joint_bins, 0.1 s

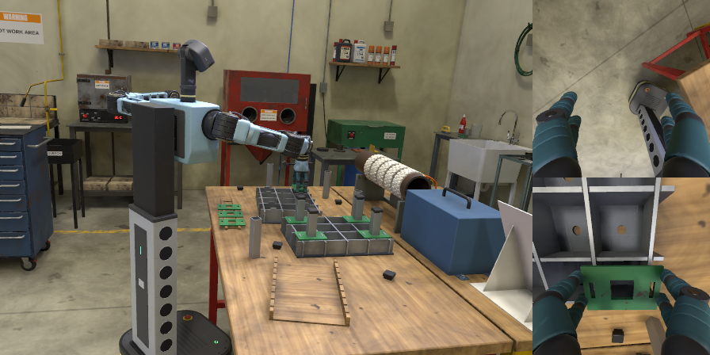R joints 73 27 -81 65 76 -85 -14, 576 -168 78, 0 0 -100, 62 79 0, 95, tips 19 -54 131, 19 57 132, -19 57 132, -19 -55 132. L joints 81 118 -75 120 -83 95 -64, 272 509 232, 0 0 -100, 41 -91 0, 112, tips 19 66 131, 19 -66 131, -19 -66 131, -19 66 131. Torso joints 773. Base. Camera -868 -1456 619, 67 70 -25, 74 -68 6

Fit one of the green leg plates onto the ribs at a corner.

127 128 128 128 128 129 128 183 128 128 128 128 128 128 128 128 128 128 128 128 128 128 128 128 128 128 128 255 128 128 128 128 128 128 128 128 128 128 128 128 128 128 128 128
